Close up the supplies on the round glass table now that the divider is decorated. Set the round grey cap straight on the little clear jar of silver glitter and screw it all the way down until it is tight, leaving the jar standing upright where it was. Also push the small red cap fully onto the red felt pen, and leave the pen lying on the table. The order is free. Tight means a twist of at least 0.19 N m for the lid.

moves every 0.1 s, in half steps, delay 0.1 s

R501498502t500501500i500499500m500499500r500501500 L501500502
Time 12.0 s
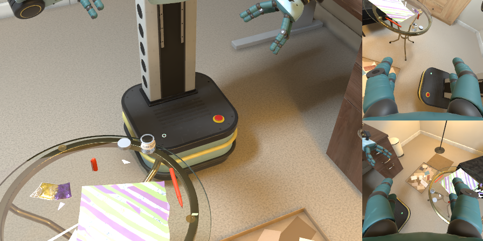C544 R457635497570562464452503412112t519434631i519566631m481566631r481434631e387663547 L554679525427563472444469576112t519566631i519434631m481434631r481566631e613683603

R500518496503494505500t500512500i500488500m500488500r500512500 L484506491495498503500
R501546486506486515500 L457516475488496504500
R500576475511478524500t500511500i500489500m500489500r500511500 L429528457481494508500
R501594468512474530500t500510499i500490499m500490499r500510499 L413536445476494511500
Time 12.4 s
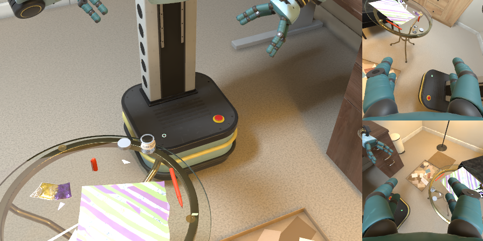C544 R457640496568566469456503410095t519445631i519556632m481556632r481444632e387663547 L550680523427561469443471577112t519566631i519434631m481434631r481566631e612685603

R500602466512472535500t500511500i500490500m500490500r500510500 L403540439473492513500
R502604465510472535500t500511500i500489500m500489500r500511500 L402540437470490512500
R502604465508472536500t500512500i500489500m500489500r500511500 L400540438470490512500
R502606465507472537500t500512500i500489500m500489500r500511500 L400540438470490512500
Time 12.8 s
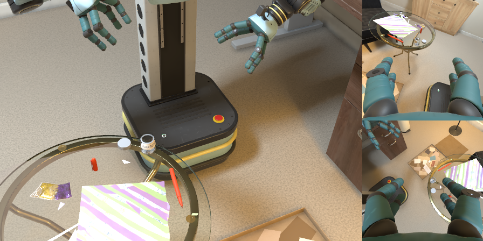C544 R457658490557581486472503404071t519457631i519545631m481545631r481455631e386660546 L534687511425551457441479578112t519566631i519434631m481434631r481566631e604692598

R502606465504472537500t500512500i500489500m500489500r500511500 L400542438472490511500e426548476
R502606465504470537500t500512500i500489500m500489500r500511500 L400540438472490511500
R502604467501470536500t500505500i500488500m500488500r500512500 L400540438470490512500
R504604466499472537500t500505500i500495500m500495500r500505500 L400540438470490512500
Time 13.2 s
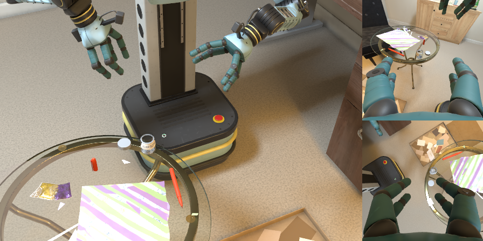C544 R457677484540592498489502401044t519472631i519532632m481532632r481468632e387650542 L516694499424538447439488578112t519566631i519434631m481434631r481566631e592700593

R504604466497472536500i500494500m500494500r500506500e542424448 L404540440472490511500
R504604466495472537500t500505499i500495499m500495499r500505499e553432442 L409538445473490510500
R503602469494470535500t500509497i500486496m500486496r500514496 L422534453477492508500
R503598469493472533500t500501500i500498500m500498500r500502500 L439528463481492506500
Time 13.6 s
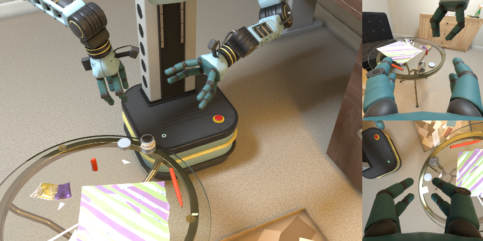C544 R457696478519598503506502400033t519476631i519525631m481525631r481475631e394636533 L500701488425524438435496576112t519566631i519434631m481434631r481566631e578705589

R505584475493476529500t500498501 L463518477
R505566479492482523500 L481508490
R505542488494488515500
L499500503498500501500
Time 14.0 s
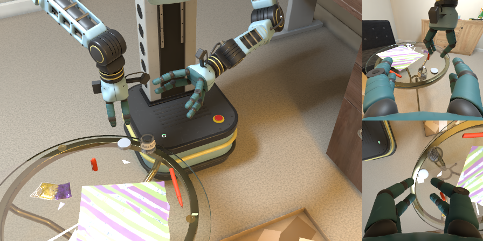C544 R457711473502600501520501402031t519476631i519523631m481523631r481477631e404629524 L493704484426518435434500575112t519566631i519434631m481434631r481566631e571705586

Ri500501500m500501500r500499500
R501498502497500499500
R501498502 L501498502
hold
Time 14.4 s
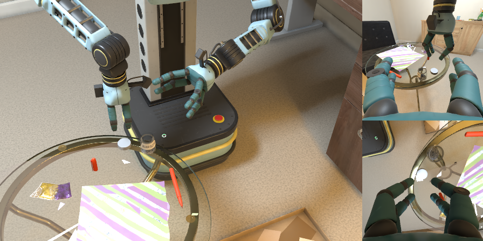C544 R457712472500600500522500402032t519476631i519524631m481524631r481476631e406629522 L493704484426517435434500575112t519566631i519434631m481434631r481566631e571705586

hold
hold
hold
R502496504 L502496504
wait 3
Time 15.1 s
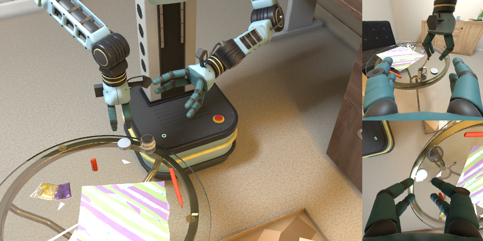C544 R457712472500600500522500402032t519476631i519524631m481524631r481476631e406629522 L493703484426517435434500575112t519566631i519434631m481434631r481566631e571705586

R501500502 L499500503
R501510502e501514497 L499510503e492514502
R501526502e499532498 L499528503e492530502
R499544503e501546497 L501546502e496544502
R499556503e503552496 L501556502e500550500
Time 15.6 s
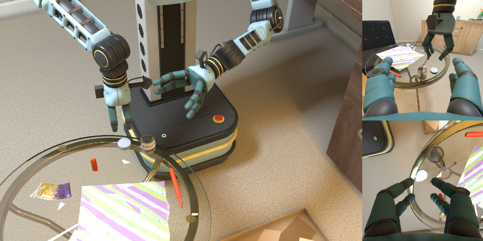C544 R457714473500600500522500402032t519476631i519524631m481524631r481476631e406631522 L493705485426517435434500575112t519566631i519434631m481434631r481566631e570707587

R501558502e503552496 L501558502e500552500
R501554502e504552498 L501554502e500552500
R501540502e500550500 L501540502e499550498
Re498534501 L501522502e500536496
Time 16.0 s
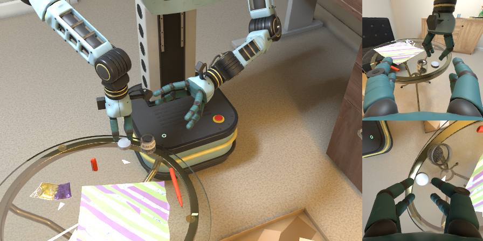C544 R457724472500600500522500402032t519476631i519524631m481524631r481476631e406640522 L493715484426517435434500575112t519566631i519434631m481434631r481566631e570716587

hold
hold
hold
hold
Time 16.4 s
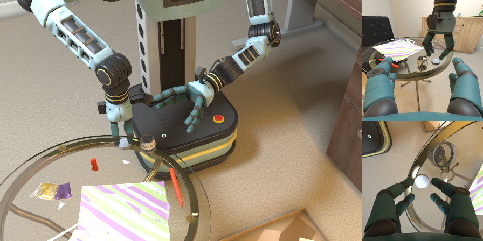C544 R457727472500600500522500402032t519476631i519524631m481524631r481476631e406644523 L493718484426517435434500575112t519566631i519434631m481434631r481566631e570721586

hold
R502516504
R505528504
R506534506
R505528504
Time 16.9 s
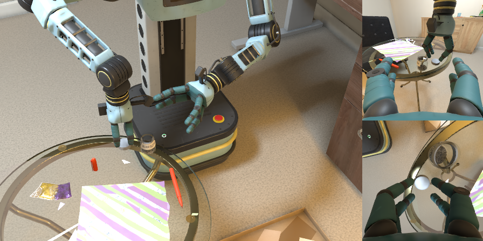C544 R457729473500600500521500402032t519476631i519524631m481524631r481476631e407644522 L493718484426517435434500575112t519566631i519434631m481434631r481566631e570721587

R502522504
R501518502
R501518502
R501516502
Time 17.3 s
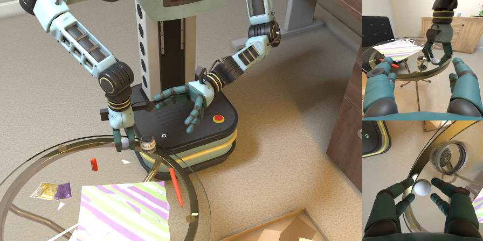C544 R458734473500600500522500402032t519476631i519524631m481524631r481476631e408645520 L493718484426517435434500575112t519566631i519434631m481434631r481566631e570721587

hold
hold
R501506502t500499500
hold
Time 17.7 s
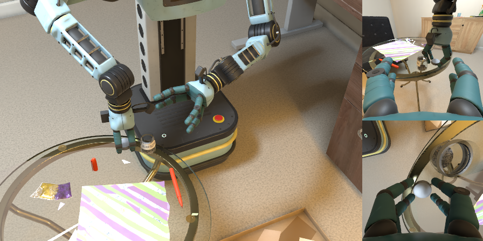C544 R458735473500600500522500402032t519476631i519524631m481524631r481476631e409645520 L493718485426517435434500575112t519566631i519434631m481434631r481566631e570721586

hold
R501502502t500505500i500495500m500495500r500505500
R501500502
Ri500495500m500495500
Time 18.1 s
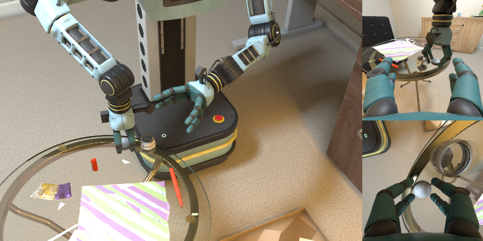C544 R458735473500600500522500402029t519478631i519523631m481523631r481477631e409645520 L493718484426517435434500575112t519566631i519434631m481434631r481566631e570721586

Rt500505500i500495500m500495500r500505500
Rt500505500i500495500m500495500r500505500
Rt500505500i500495500m500495500r500505500
Rt500499500i500495500m500499500r500505500
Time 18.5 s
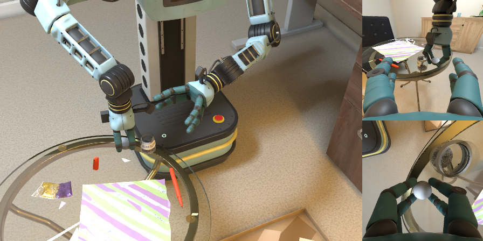C544 R458735473500600500522500402019t519483631i519518631m481519631r481481631e409645520 L493718484426517435434500575112t519566631i519434631m481434631r481566631e570721586

R499500503t500504499i500494498m500494498r500506498
Rt500510496i500485494m500485494r500515494
Rt500516494i500478490m500477490r500523490
Rt500515493i500477489m500476489r500523489
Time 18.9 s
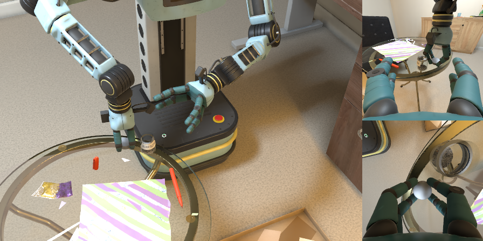C544 R458735473500600500522500402015t519485631i519515631m481517631r481483631e408645520 L493718484426517435434500575112t519566631i519434631m481434631r481566631e570721586

Rt500513494i500479490m500477490
hold
Ri500481491
hold
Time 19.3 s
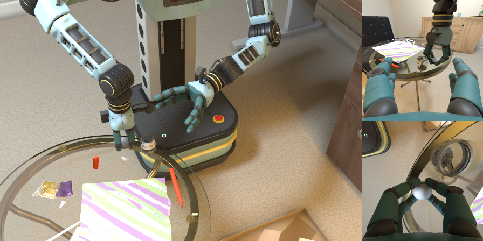C544 R458735473500600500522500402006t520489629i519512630m481516631r481483631e408645520 L493718484426517435434500575112t519566631i519434631m481434631r481566631e570721586

hold
hold
hold
Le516490491
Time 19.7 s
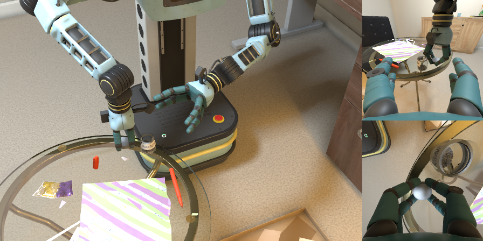C544 R458735473500600500522500402006t520489629i519512630m481516631r481483631e408645520 L493718484426517435434500575112t519566631i519434631m481434631r481566631e570721586

Le542472477
L501498502e564454463
Le567442457
Le561440458
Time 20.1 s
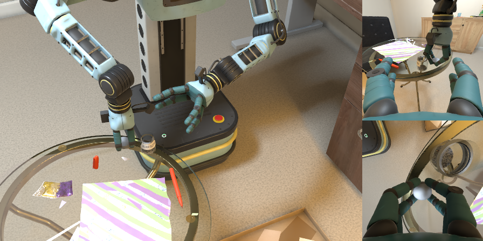C544 R458735473500600500522500402006t520489629i519512630m481516631r481483631e408645520 L493718484426517434433500575112t519566631i519434631m481434631r481566631e576717584

R501490502 L493508495e536448458
R501476502 L479524482e504460457
R501452502 L465536469e476464452
R501430502 L455540463e461456441
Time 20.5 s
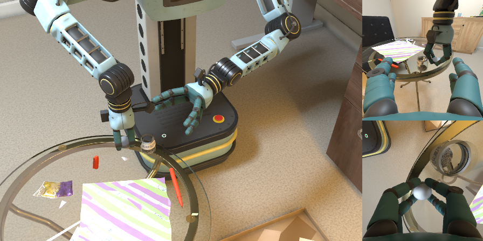C544 R458734473500600500522500402006t520489629i519512630m481516631r481483631e408645521 L492720483426517434434500575112t519566631i519434631m481434631r481566631e583709577

R507416501500492500500 L455536463
R517412498501480502500 L460530465
R538428491501468502500 L466520466
R561456483501460502500 L467514468
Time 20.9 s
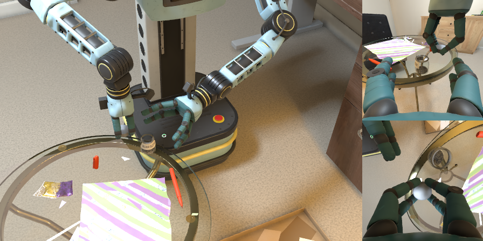C544 R459721473500600500526500403006t520489629i519512630m481516631r481483631e406642523 L484727476426517435434500575112t519566631i519434631m481434631r481566631e576700566

R574484481500458500500 L468508470
R574498481500462500500 L469508471
R559506486499470498500 L475504479
R539514492499480498500 L485500490
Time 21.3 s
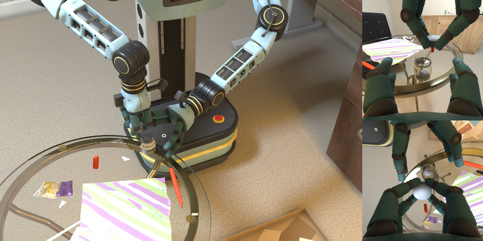C544 R470716469499600500548501412006t520489629i519512630m481516631r481483631e416638518 L478729471426517435434500575112t519566631i519434631m481434631r481566631e567692559

R521514498
hold
R503502501
hold
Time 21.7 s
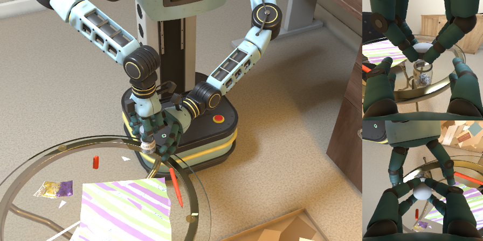C544 R475718468500600500555500417006t520489629i519512630m481516631r481483631e420638516 L476729469426517435434500575112t519566631i519434631m481434631r481566631e564690558

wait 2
Lm500501499r500499499
Lm500504501r500496501
Lm500516504r500484504
Lm500516504r500484504
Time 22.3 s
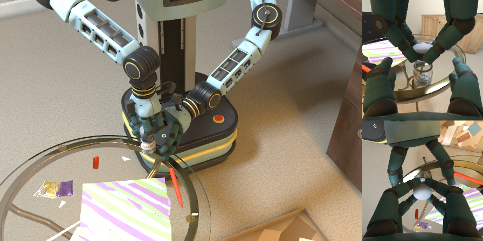C544 R475719468500600500555500417006t520489629i519512630m481516631r481483631e420638516 L476729469426517435434500575112t519566631i519434631m481436631r481564631e564690558

Lm500516504r500484504
Lm500516502r500484502
Lm500516501r500484501
Lm500516501r500484501
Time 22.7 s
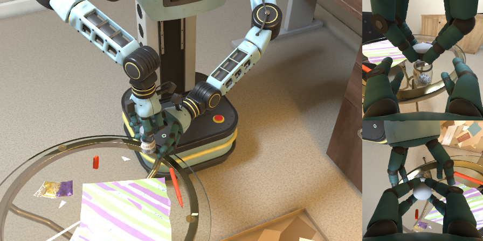C544 R475719468500600500555500417006t520489629i519512630m481516631r481483631e420638516 L476729469426517435434500575112t519566631i519434631m481455636r481545636e564690558

Lm500516500r500484500
Lm500516499r500484499
Lm500516498r500484498
Lm500516497r500484497
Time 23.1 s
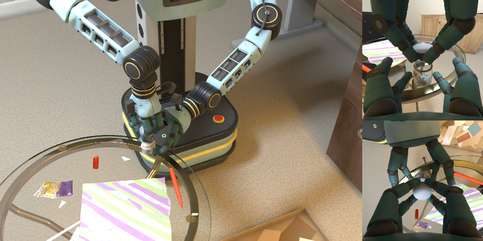C544 R475719468500600500555500417006t520489629i519512630m481516631r481483631e420638516 L476729469426517435434500575112t519566631i519434631m481471636r481529636e564690558

Lm500515497r500485497
Lm500515497r500485497
hold
R502500504
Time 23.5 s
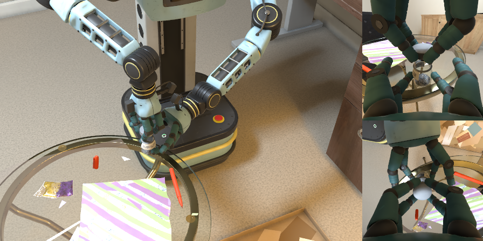C544 R475719468500600500555500417006t520489629i519512630m481516631r481483631e420638516 L476729469426517435434500575112t519566631i519434631m481474636r481526636e564690558

R502506504
R504512503
R503514501
R501512502
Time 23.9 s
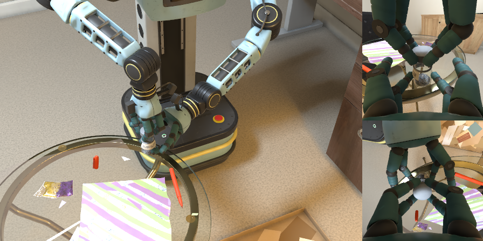C544 R475720468500600500555500417006t520489629i519512630m481516631r481483631e421638515 L476729469426517435434500575112t519566631i519434631m481474636r481526636e564690558

R501510502
R499508503
R501510502
R501508502
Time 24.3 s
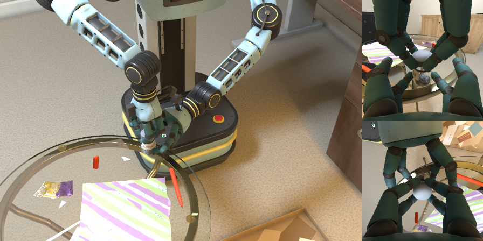C544 R475722468500600500555500417006t520489629i519512630m481516631r481483631e421639515 L476729469426517435434500575112t519566631i519434631m481474636r481526636e564690558

hold
hold
R499500503
hold
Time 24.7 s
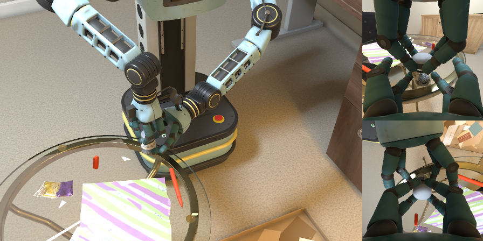C544 R475723468500600500555500417006t520489629i519511630m481516631r481483631e421639515 L476729469426517435434500575112t519566631i519434631m481474636r481526636e564690558

hold
R501500502501524502500t499513494i500478488m500474487r500527487
R501500502501552502500t499519490i500469480m500465479r500536479
R501502502498588501500t499520490m500464478r500537478
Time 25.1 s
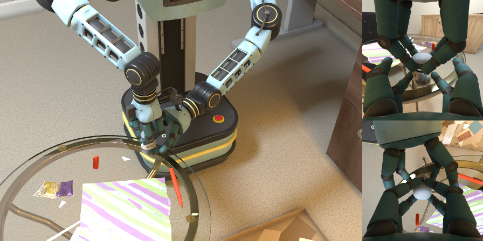C544 R475723468500600501549500413005t520490628i519511629m481515631r481483631e421639515 L476729469426517435434500575112t519566631i519434631m481474636r481526636e564690558

R501502502498614501500t499519490i500469480m500464477r500537477
R501502502500630500500 L501498502
R500502500500634500500
R501502502500636500500
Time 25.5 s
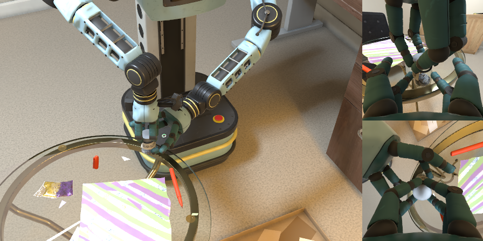C544 R475723468500600500485500401002t520492628i519510629m481515630r481484631e423637515 L476729469426517435434500575112t519566631i519434631m481474636r481526636e564690558

R501502502500636500500
R501504502500636500500e518486499
R501504502500636500500e506498499
R501504502500636500500
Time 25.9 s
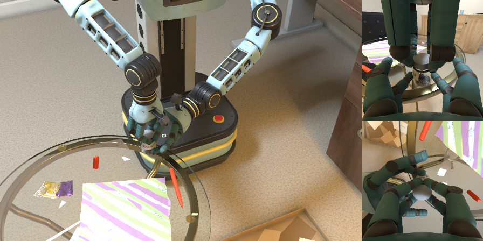C544 R475724468500600500417500444001t520492628i519510629m481515631r481484631e426633515 L476729469426517435434500575112t519566631i519434631m481474636r481526636e564690558

R500504504500636500500e501506497
R500504504500636500500
R500504504500636500500e498508496
R502504504500636500500e501506497
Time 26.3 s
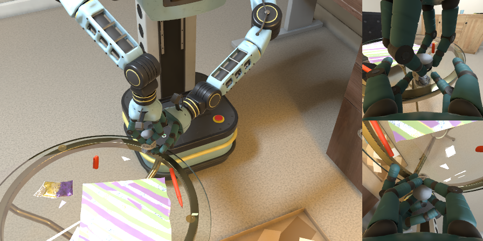C544 R475724468500600500402500522001t520492628i519509629m481515631r481484631e427633515 L476729469426517435434500575112t519566631i519434631m481474636r481526636e564690558

R502504504500636500500
R502504504500636500500e503504496
R502504504500638500500
R502504504499638498500e498508496
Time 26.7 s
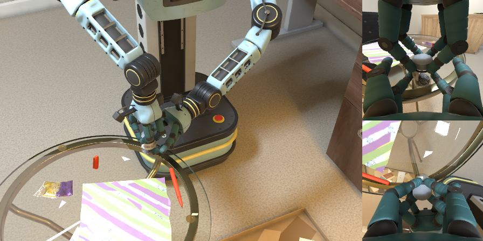C544 R475724468499600500449500586001t520492628i519509629m481515630r481484631e427633515 L476729469426517435434500575112t519566631i519434631m481474636r481526636e564690558

R502504504499636498500e501506497
R502504504499636498500e495512496
R501504502502632499500
R501504502502612499500e507502496
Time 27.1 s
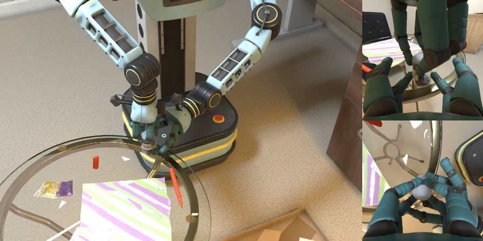C544 R475724468500600500529500596001t520492628i519509628m481515630r481483631e426633515 L476729469426517435434500575112t519566631i519434631m481474636r481525636e564690558

R503504501500588500500e503506496
R503504501500566500500
R501504502500552500500
R501504502500546500500
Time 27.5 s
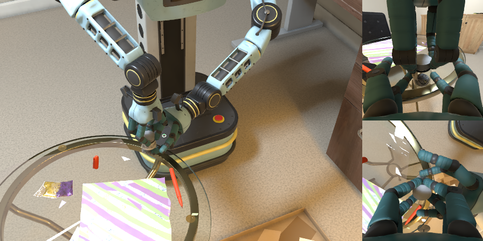C544 R475724468500600500573500569000t520492628i519509628m481515631r481483631e426633515 L476729469426517435434500575112t519566631i519434631m481473636r481524635e564690558

R501504502500544500500e504500498
R501504502500544500500e498508496
R501504502500544500500e493516495
R499504503500544500500
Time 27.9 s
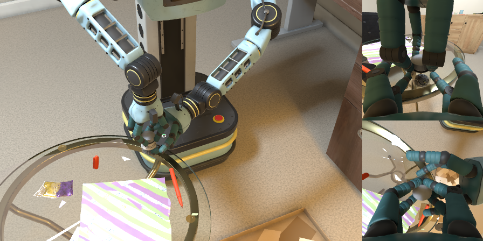C544 R475724468500600500588500547000t520492628i519509628m481515631r481483631e427633515 L476729469426517435434500575112t519566631i519434631m481472636r481524635e564690558

R498504501500540500500
R498504501500528500500
hold
hold
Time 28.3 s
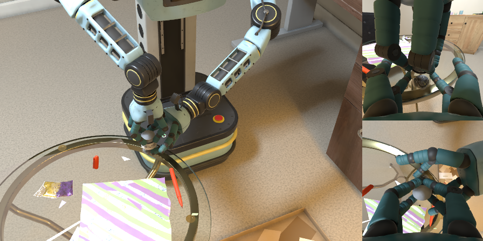C544 R475724469500600500596500528000t520492628i519509628m481515631r481484631e426633515 L476729469426517435434500575112t519566631i519434631m481472636r481523635e563690557

hold
R500504500498514501500
R503504501498528501500
R504504503500540500500
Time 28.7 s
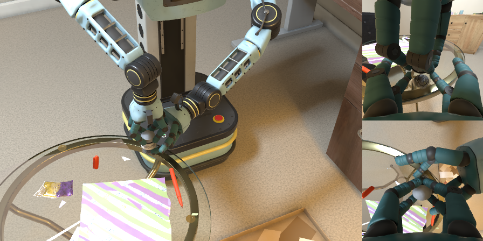C544 R475724468500600500597500523000t520492628i519509628m481515631r481483631e426633515 L476729469426517435434500575112t519566631i519434631m481472636r481523635e564690558

R502504504500544500500
R501504502500542500500
R501504502500540500500
R501502502500528500500
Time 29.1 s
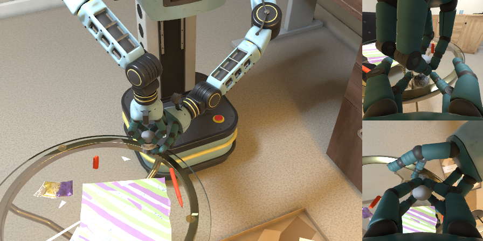C544 R476724469500600500600500499000t520492628i519508628m481515631r481483631e428632516 L476729469426517435434500575112t519566631i519434631m481472636r481524635e564690558

hold
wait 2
L501500502
L499500503
hold
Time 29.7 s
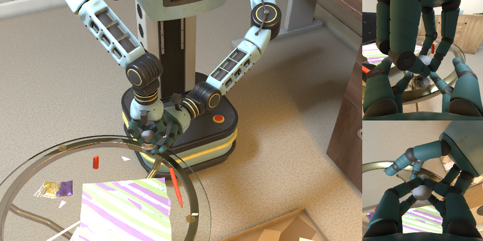C544 R476724469500600500599500489000t520492628i519508628m481515631r481483631e429631516 L476729469426517435434500575112t519566631i519434631m481472636r481523635e563690558

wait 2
Lm500510498r500486496
Lm500512498r500485496
hold
Lr500487497
hold
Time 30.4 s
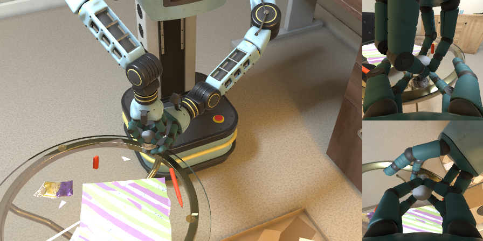C544 R476724469500600500599500489000t520492628i519508628m481515631r481483631e429631516 L475729469426517435434500575112t519566631i519434631m481471636r481521635e563690558

hold
Lm500512498
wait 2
R501504502500514500500
R501504502500528500500e505502497
R501504502500540500500
R501504502500540500500
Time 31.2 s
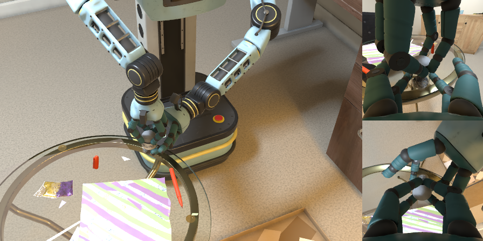C544 R476724469500600500598500480000t520492628i519508628m481515631r481483631e429630516 L475729469426517435434500575112t519566631i519434631m481470637r481521635e563690558

R500504500500530500500
hold
hold
hold
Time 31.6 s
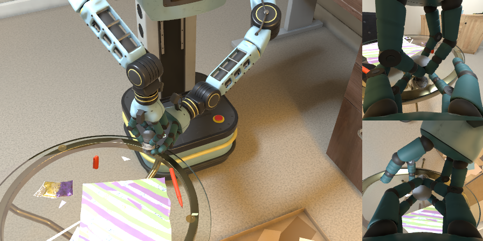C544 R476724468500600500593500464000t520493628i519508628m481515631r481483631e430630516 L476729469426517435434500575112t519566631i519434631m481469637r481521635e563690558

R499500503t498516491i500472482m500465478r500537478
R501498502t498509495i500481489m500474486r500528486 L501498502500498500500
Rt498494501i500501499m500494496r500508496
R501498502t499483503i500516502m500509500r500493500
Rt499482503i500518502m500511500r500491500 L501500502
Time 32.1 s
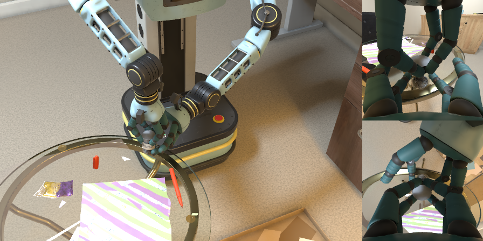C544 R476724468500600500593500464003t520490628i519510628m481516631r481483631e430630516 L476729469426517435434500575112t519566631i519434631m481469637r481521635e564691558

Rt499483503i500519503m500511501r500490501 L501502502
Rt499494501i500511502 L499504503
Ri500503501m500502500r500498500 L499506503
Rt500502500i500499500 L499508503
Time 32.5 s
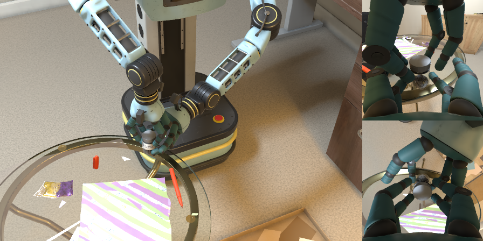C544 R476724468500600500593500464040t519472631i519528631m481527631r481474631e430630516 L476729469426517434433500575112t519566631i519434631m481469637r481521635e563691558

Ri500498500m500499500
Ri500498500
L502504504
hold
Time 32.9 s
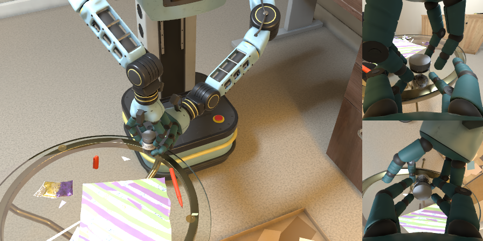C544 R476724468500600500593500464036t519474631i519526631m481526631r481474631e430630516 L476730469426517434433500575112t519566631i519434631m481469637r481521635e563691558

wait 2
R501496502501464502500 L499500503
R501496502501426502500
R501496502500398500500e481522494 L499498503
R500496500500396500500
